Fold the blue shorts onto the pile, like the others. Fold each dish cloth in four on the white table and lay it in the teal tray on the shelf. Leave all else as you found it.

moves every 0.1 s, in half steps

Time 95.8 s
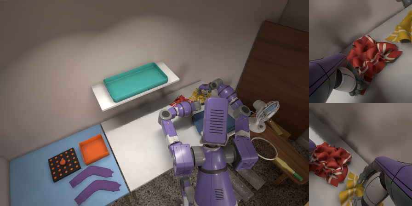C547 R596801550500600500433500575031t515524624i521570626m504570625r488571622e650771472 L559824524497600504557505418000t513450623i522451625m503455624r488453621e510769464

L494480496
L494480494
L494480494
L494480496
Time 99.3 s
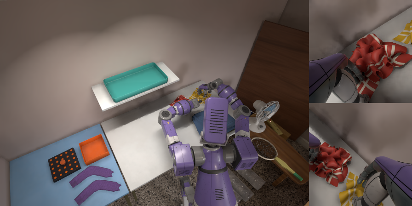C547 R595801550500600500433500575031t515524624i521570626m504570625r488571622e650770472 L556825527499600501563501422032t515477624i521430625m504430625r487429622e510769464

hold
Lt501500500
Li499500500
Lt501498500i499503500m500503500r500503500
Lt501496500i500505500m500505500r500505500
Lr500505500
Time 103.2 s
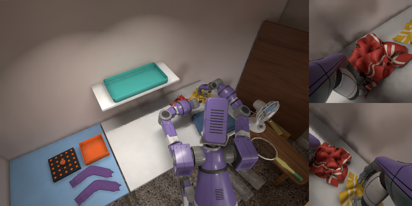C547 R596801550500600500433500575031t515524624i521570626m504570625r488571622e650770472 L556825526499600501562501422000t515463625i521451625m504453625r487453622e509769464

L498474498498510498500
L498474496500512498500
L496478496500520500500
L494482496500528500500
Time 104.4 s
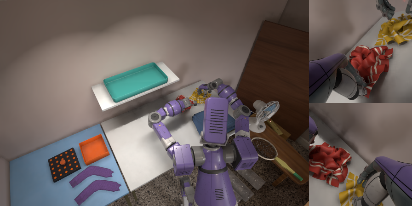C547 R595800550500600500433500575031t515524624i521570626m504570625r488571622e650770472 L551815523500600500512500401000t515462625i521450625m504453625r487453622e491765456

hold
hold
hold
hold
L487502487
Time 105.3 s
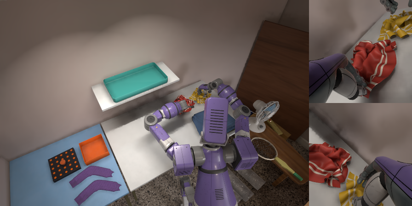C547 R595801550500600500433500575031t515524624i521570626m504570625r488571622e650771472 L545816517500600500512500401000t515462625i521450625m504453625r487453622e484765451

L466504470
L464504469
L464504469
L464504471e465496466
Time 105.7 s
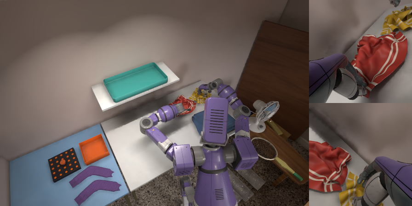C547 R595801550500600500433500575031t515524624i521570626m504570625r488571622e650771472 L538816512500600500512500401000t515462625i521450625m504453625r487453622e476766445

L466504472
L479500483
hold
hold
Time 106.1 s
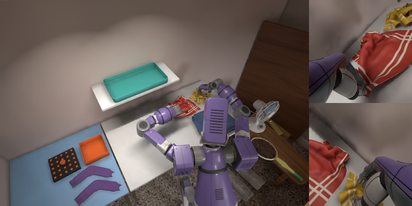C547 R595800550500600500433500575031t515524624i521570626m504570625r488571622e650771472 L533817507500600500512500401000t515462625i521450625m504453625r487453622e472766440

hold
hold
R487508483500492500500t500499500i500501500m500501500r500501500
R475518466500484500500
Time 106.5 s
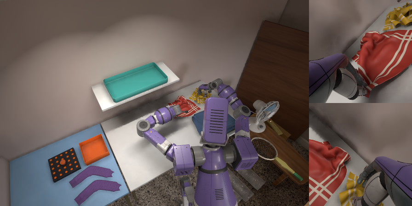C547 R595801549500600500432500573031t515524624i521570626m504570625r488571622e650771472 L533817507500600500512500401000t515462625i521450626m504453625r487453622e472766440

R471524460500480500500
R475526466500480500500
R476528470500480500500e510514495
R480530473500482502500e508516497
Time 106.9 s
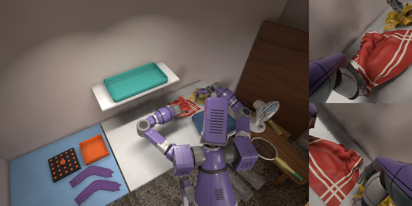C547 R589806541500600501422499563033t515523624i521571626m504571625r488572622e653775471 L533817507500600500512500401000t515462625i521450626m504453625r487453622e472766440

R486532477498482502500e506518498
R489534483498482502500
R491536489500484500500
R493536490500488500500
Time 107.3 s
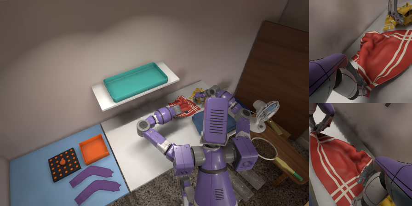C547 R586813538499600501415499553033t515523624i521571626m504571625r488572622e654779470 L533817507500600500512500401000t515462625i521450626m504453625r487453622e472766440

R497540492500494500500
R500544496
R500546498
R500542500
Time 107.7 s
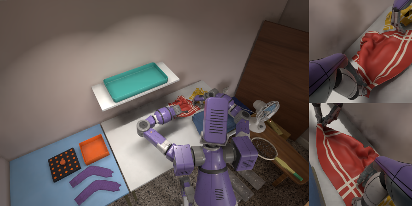C547 R586821537499600501414499550033t515523624i521571626m504571625r488572622e654784469 L533817507500600500512500401000t515462625i521450626m504453625r487453622e472766440

R500526500
hold
hold
Rt500502500i500496499m500498500r500497500 L500502500
Rt500504500i500494499m500496500r500495500
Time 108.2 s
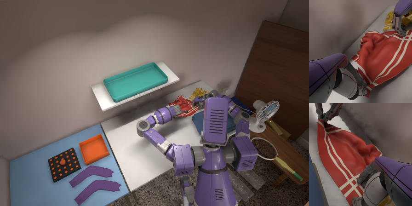C547 R586825536499600501414499550033t515523624i521571626m504571625r488572622e654785469 L533817507500600500512500401000t515462625i521450626m504453625r487453622e472766440

Ri500495500
Rt500504500i500497500m500496500r500495500
Rt500504500i500497500m500496500r500495500
Rt500504500i500496500m500496500r500495500
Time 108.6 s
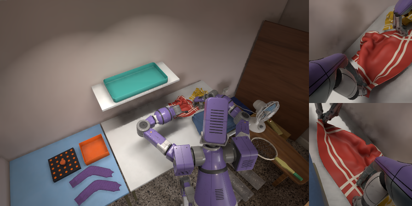C547 R586825536499600501414499550024t515526624i521565625m504565625r488565622e654785469 L533817507500600500512500401000t515462625i521450626m504453625r487453622e472766440

Rt500504500m500496500r500495500
Rt500505500i500496500m500496500r500495500
Ri500496500m500496500r500495500
Rt500505500i500496500m500496500r500495500
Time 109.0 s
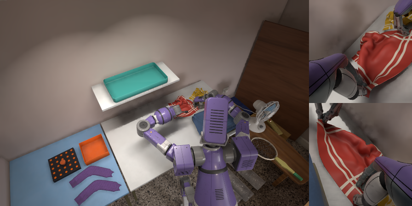C547 R586825536499600501414499550015t515530624i521560625m504560625r488559622e654785469 L533817507500600500512500401000t515462625i521450626m504453625r487453622e472766440

Rt500505500i500496500m500496500r500495500
Rt500505500i500495500m500496500r500495500
Rt500505500i500495500m500495500r500495500
Rt501506500i500495500m500495500r500495500
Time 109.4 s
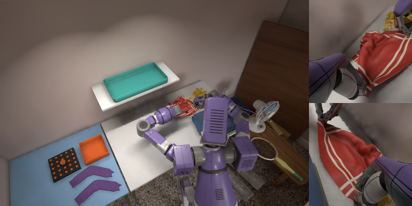C547 R586825536499600501414499550007t514534625i521556625m504556625r488553622e654785469 L533817507500600500512500401000t515462625i521450626m504453625r487453622e472766440

Rt501506500i500495500m500495500r500495500
Rt500506499i500494499m500495500r500496500
Rt500507500i500494499m500495500
Rt500506499i500497499m500499500
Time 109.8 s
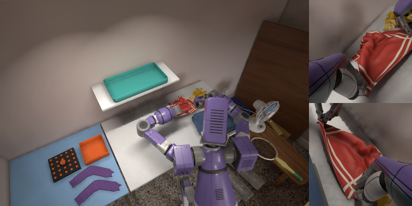C547 R586825536499600501414499550000t515537625i521551626m504550626r488548622e654785469 L533817507500600500512500401000t515462625i521450626m504453625r487453622e472766440

Rt502519494i499489496m501496498
Rt504533485i498481492m501491495
Rt506541477i497478488m501487493
Rt506540477
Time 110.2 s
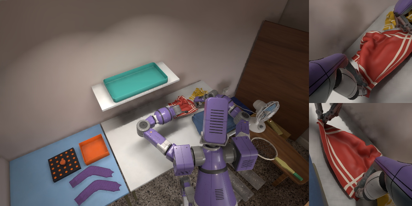C547 R586825537499600501414498550000t513541625i520546624m504550626r488547622e654785469 L533817507500600500512500401000t515462625i521450626m504453625r487453622e472766440

hold
hold
Ri497480489
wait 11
R500492498500502498500 L500492500500496500500
R500478498498506498500 L500482498500494500500
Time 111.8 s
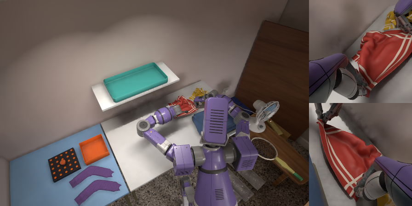C547 R586824536499600501414499551000t514541625i521546624m506551626r488547622e654785469 L533816507500600500513500401000t515462625i521450626m504453625r487453622e472766440

R498466498498508500500 L500478496500492500500
R496462496500510500500e504474502 L500478496500492500500
R498464496500510500500 L500478498500492500500
R500466496498510500500 L498478498500492498500
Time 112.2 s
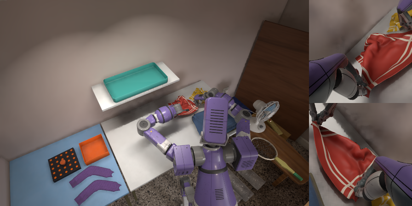C547 R585817536500600500417499556000t514541625i521546624m506551626r488547622e655781469 L533812506500600500519500402000t515462625i521450626m504453625r487453622e473764441

R500466496496512502500 L498478496500492496500
R498464496494514504500 L498478496502494494500
R500466494492514507500 L498478496503494492500
R499466492492514507500 L498478494503494492500
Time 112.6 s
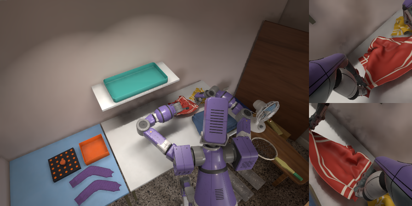C547 R585810535497600496423500564000t514541625i521546624m506551626r488547622e656778469 L533807506505600501524500403000t515462625i521450626m504453625r487453622e472762440

R499466492494514506500 L498478494501494492500
R499466490494514504500 L498478494501494492500
R501468488492514505500 L498478494501494490500
R499468488492514507500 L498480494501496492500
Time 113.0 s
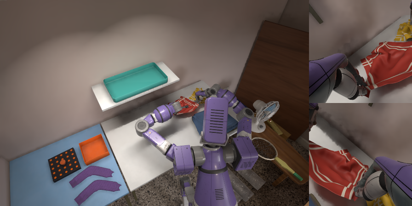C547 R585803532492599492430500571000t514542624i521546624m506551626r488547622e657775469 L532802504511599503528500404000t515462625i521450626m504453625r487453622e470762437

R500480494 L500486496502498494500
L500494500
hold
hold
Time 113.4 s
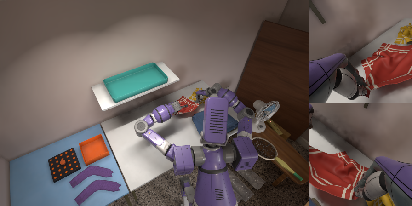C547 R585800531490599491433500574000t514542624i521546624m506550626r488547622e658774469 L532800504514599504529500404000t515462625i521450626m504453625r487453622e470762436

R500500500500502500500
hold
hold
hold
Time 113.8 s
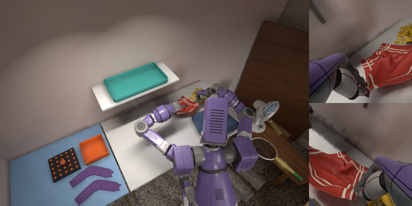C547 R585800531490599491433500575000t514542624i521546624m506550626r488547622e658774469 L532801504514599504529500404000t515462625i521450626m504453625r487453622e470762436

R502476498500502504500 L500476496504500498500
R504454494501504508500e508478497 L500454494506500496500e497480484
R503442492501506510500e512474495 L499442492508500493500
R503440492499508510500 L499440492510500493500
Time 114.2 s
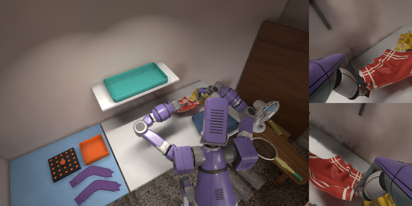C547 R585791530484598491436496577000t514542624i521546624m506550626r488547622e659771468 L532791503517598508529503404000t515462625i521450626m504453625r487453622e469758434

R504442494499508510500 L499442492510500493500
R503442492499506512500 L499442490508500495500
R505444490499506512500 L499444490508500495500
R505444490501508510500 L499444490508502493500
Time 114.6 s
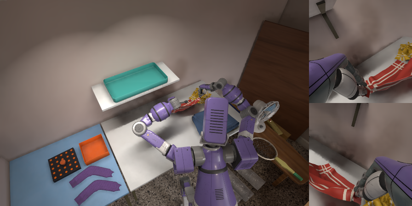C547 R586779529475597492441492580000t514542624i521546624m506550626r488547622e661767467 L532779501521597515529508405000t515462625i521450626m504453625r487453622e468756432

R503444490501508510500 L499444490508502493500e493482482
R503444490501506510500 L497444490508502495500
R503442488503508508500 L499442490510504495500
R503442486503510508500e511472489 L499442490510506497500
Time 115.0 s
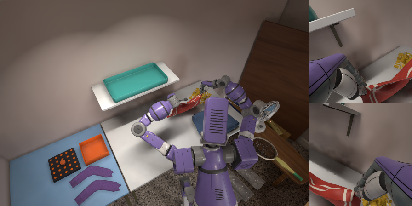C547 R586767526469595495446487583000t514542624i521546624m506550626r488547622e662763466 L532767499525595520527513405000t515462625i521450626m504453625r487453622e467752429

R501442484505510508500 L497442488508506497500e497492492
R503442484505508508500 L499442486508506497500e498498496
R503448484503508508500 L499448486508506497500e500498498
R501446480503510508500 L499446486508506497500
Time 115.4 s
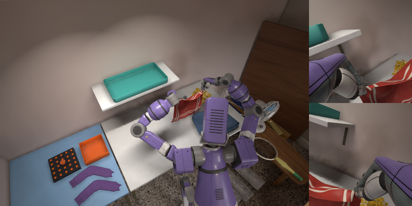C547 R586757523464593499452482586000t514542624i521546624m506550626r488547622e664758464 L532757497527593524524518404000t515462625i521450626m504453625r487453622e466751427

R502450478505510508500 L499450484508506497500
R506452475504510506500m499487493 L501454484506506498500e502500504
R510456471502510506500 L501456484506508498500
R510458465502508504500 L503460484504508498500
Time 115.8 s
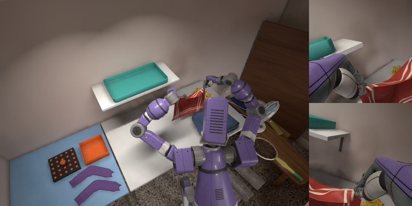C547 R588745518459591505460478589000t513542624i521546624m505550626r488547622e667754462 L532746494530591527519522404000t515462625i521450626m504453625r487453622e467750427

R511460459502508504500 L503458482506508498500
R515460455502510504500 L507460479504510498500e502496502
R517464455502510504500 L506462477504510498500e505500508
R517468455502510504500 L507468479504508498500e504498506
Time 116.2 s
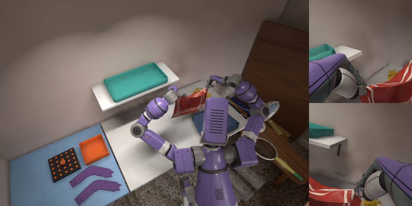C547 R590738510457590509466475591000t513542624i521546624m505550625r488547622e670751458 L533738490533590528513525404000t515462625i521450626m504453625r487453622e467749428

R510480469 L503480488e502498502
R503492488
L500500500
R500500502
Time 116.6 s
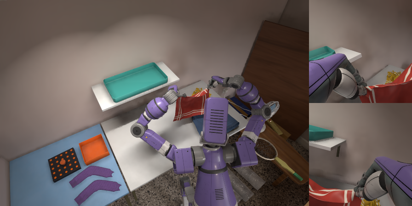C547 R591736506457590510469474591000t513542624i521546624m505550625r488547622e672750457 L534736488534590528512526404000t515462625i521450626m504453625r487453622e467748428

hold
hold
hold
hold
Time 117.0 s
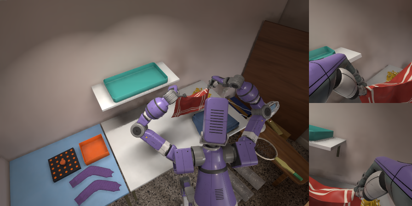C547 R592736506457590510468474591000t513542624i521546624m505550625r488547622e672750457 L534736488534590528512526404000t515462625i521450626m504453625r487453622e467748428

L502500500
hold
hold
hold
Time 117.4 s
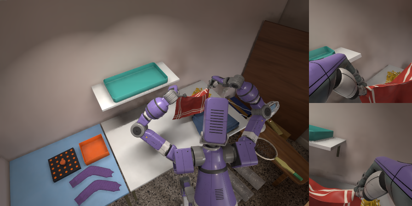C547 R592736506457590510468474591000t513542624i521546624m505550625r488547622e672750457 L534736488534590528512526404000t515462625i521450626m504453625r487453622e467748428

hold
hold
B499500503
B497499511
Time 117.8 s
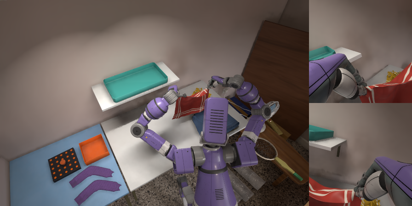C547 R591736506457590510468474591000t513542624i521546624m505550625r488547622e672750457 L534736488534590528512526404000t515462625i521450626m504453625r487453622e467748427

B493499522
B490498535
B487497546
B485497557
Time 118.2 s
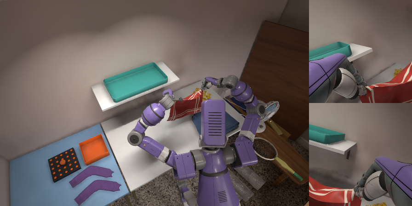C547 R577736502456590505458474587000t513542624i521546624m505550625r488547622e664750461 L522736477531590532523526406000t515462625i521450626m504453625r487453622e464748413

B482496566
B480496573
B479495577
B479495578
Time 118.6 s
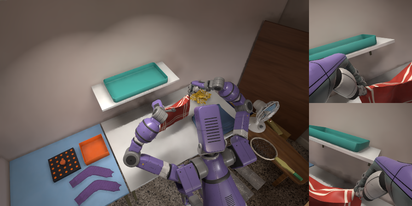C547 R552735489456590496441474576000t513542624i521546624m505550626r488547622e646750468 L503735454523589538542526413000t515462625i521450626m504453625r487453622e459748380

B479495579
B478495581
B479495578
B480495572
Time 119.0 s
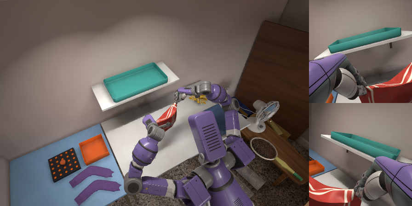C547 R528735471458590486425474561000t513542624i521546624m505550626r488547622e625750472 L489735425514589542561526425000t515461625i522450626m504453625r487453622e463748344

B482496566
B485497557
B488498546
B490498536
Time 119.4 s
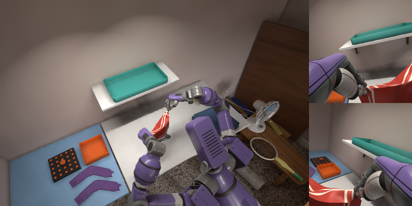C547 R515735457460590480417474549000t513542624i521546624m505550626r488547622e608750471 L483735406508589544571526435000t515461625i522450626m504453625r487453622e471748317

B493498525
B497499512
hold
hold
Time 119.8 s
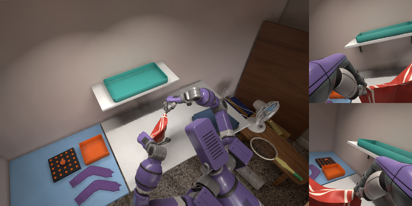C547 R512736452461590478415474546000t513542624i521546624m505550626r488547622e604750471 L482736400506590544574526438000t515461625i522450626m504453625r487453622e474748311

hold
hold
hold
hold
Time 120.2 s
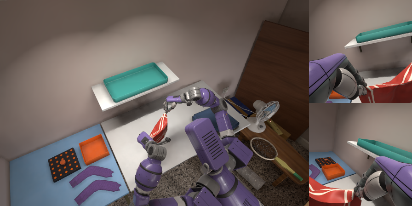C547 R512736452461590478415474546000t513542624i521546624m505550626r488547622e604750471 L482736400506590544574526438000t515461625i522450626m504453625r487453622e474748311

hold
hold
hold
hold
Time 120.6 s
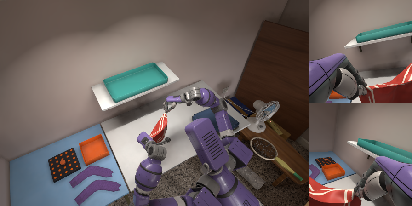C547 R512736452461590478415474546000t513542624i521546624m505550626r488547622e604750471 L482736400506590544574526438000t515461625i522450626m504453625r487453622e474748311

hold
hold
hold
hold
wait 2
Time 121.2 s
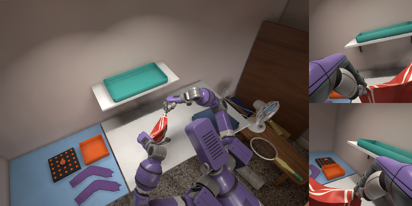C547 R512736452461590478415474546000t513542624i521546624m505551626r488547622e604750471 L482736400506590544574526438000t515461625i522450626m504453625r487453622e474748311

hold
R504516504500498498500 L506520504498500500500
R511532507 L511540507496500498500
R511542511500498498500 L511550509496500498500
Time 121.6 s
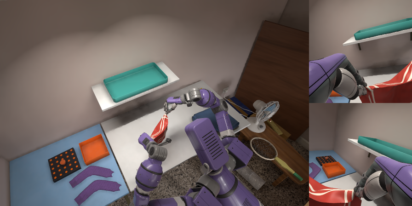C547 R513740453462590478414475545000t513542624i521546624m505551626r488547622e606752472 L483741401506590542574524437000t515461625i522450626m504453625r487453622e473750311

R507540512500496496500 L509546507496500500500
R501538510498496496500 L504546506496500500500
R499536510498496496500 L502544506496500498500
R499538510 L500544506496500498500
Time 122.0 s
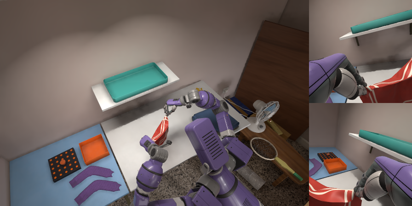C547 R513748455465591476412478543000t513542624i521546624m505551626r488547622e608757473 L484750402507591540574522437000t515461625i522450626m504453625r487453622e473754310

R497538510500496496500 L498542506496500498500
R493536513 L496540506496500498500
R489536515498498496500 L491538509496498498500
R483536517498500496500 L483534513498500498500e500508496
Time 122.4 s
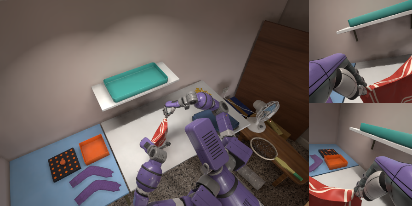C547 R512756458468591474411481541000t513542624i521546624m505551626r488547622e609761474 L483759404508592537575520436000t515461625i522450626m504453625r487453622e472757310

R475536518 L475534518498500496500e498512498
R471534518500500498500e490508501 L471534520
R471532520500500496500e482506499 L471534520498500496500
R471528518e480506499 L471530520
